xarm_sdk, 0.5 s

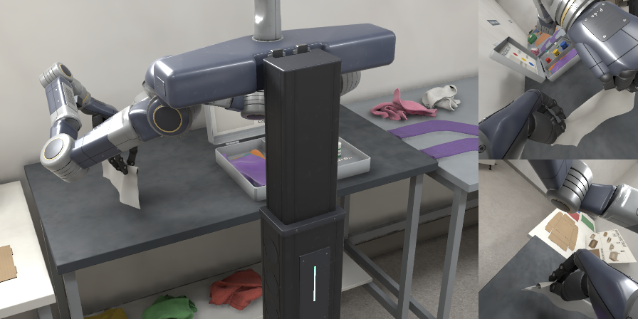R 333 281 162, 0 1 -100, 2 100 1, 0, tips 15 36 126, 26 48 125, 5 50 127, -10 43 56, -22 42 51. L 493 277 175, 1 0 -100, 3 100 0, 0, tips 17 -40 123, 23 -52 124, 3 -46 124, -10 -43 56, -22 -42 51. Base. Camera -1145 629 924, 81 -38 -45, -44 -90 -3
right.set_servo_cartesian([333.1, 281.1, 161.8, 179.3, 0.2, 178.7])
right.set_gripper_position(0)
right.move_thumb(15.4, 35.6, 125.8)
right.move_index(25.6, 47.9, 125.0)
right.move_middle(5.5, 49.7, 126.9)
right.move_ring(-9.9, 42.6, 56.0)
right.move_little(-21.7, 41.6, 51.1)
left.set_servo_cartesian([493.0, 276.6, 175.2, -179.7, 0.4, 178.6])
left.set_gripper_position(0)
left.move_thumb(16.6, -39.7, 122.9)
left.move_index(23.4, -52.5, 123.8)
left.move_middle(2.6, -45.7, 124.4)
left.move_ring(-10.4, -43.1, 55.8)
left.move_little(-22.1, -42.0, 51.0)
base.move(0.0, 0.0, 0.0)

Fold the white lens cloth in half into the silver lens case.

right.set_servo_cartesian([324.1, 213.4, 170.7, 179.8, 0.2, 179.2])
right.move_thumb(16.9, 59.9, 117.1)
right.move_index(21.1, 38.6, 121.2)
right.move_middle(4.7, 38.3, 120.7)
right.move_ring(-10.4, 42.1, 56.5)
right.move_little(-21.3, 41.6, 51.2)
left.set_servo_cartesian([484.0, 209.9, 183.7, -179.6, 0.3, 179.0])
left.move_thumb(16.7, -53.4, 117.0)
left.move_index(22.3, -47.6, 121.8)
left.move_middle(5.2, -39.2, 120.0)
left.move_ring(-10.6, -43.4, 55.5)
left.move_little(-21.4, -41.3, 50.7)
base.move(0.0, 0.1, 0.0)
